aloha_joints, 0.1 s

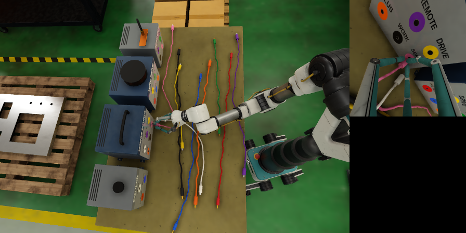R joints 8 11 -7 103 -13 -58 91, 678 -346 54, 80 -23 -56, 1 -92 38, 11, tips 0 -16 199, 3 0 193, -15 7 199. Torso joints 409. Base. Camera 541 16 1089, 2 -34 -94, -96 27 -12
[0.138, 0.190, -0.124, 1.805, -0.224, -1.018, 1.593, 0.06, 0.000, -0.016, 0.199, 0.003, 0.000, 0.193, -0.015, 0.007, 0.199, 0.409, 0.000, 0.000, 0.000]

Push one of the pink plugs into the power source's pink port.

[0.110, 0.177, -0.119, 1.794, -0.271, -0.946, 1.612, 0.08, 0.000, -0.017, 0.199, 0.006, 0.002, 0.195, -0.016, 0.008, 0.199, 0.409, 0.000, 0.000, 0.000]
